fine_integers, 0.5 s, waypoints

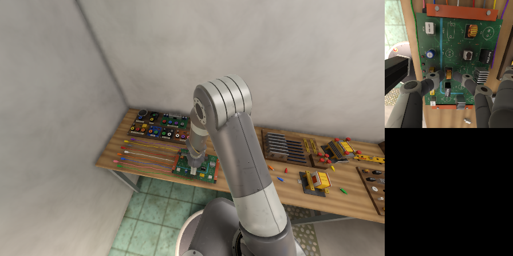R 338 330 54, 4 1 -100, 98 22 4, 18, tips 0 -22 176, 30 124 157, 0 19 178, -30 125 157. Base. Head 26 53. Camera 7 189 930, 53 26 -80, 44 -90 0
33751,33010,5372,19536,24315,454,1767,0,-2159,17567,3034,12421,15750,0,1939,17804,-3034,12477,15682,0,0,0,4570,9337

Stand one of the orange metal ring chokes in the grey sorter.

33714,32929,5336,19526,24325,463,974,0,-1659,17567,3034,12474,15722,0,1439,17804,-3034,12486,15673,-10,0,-1,4545,9337
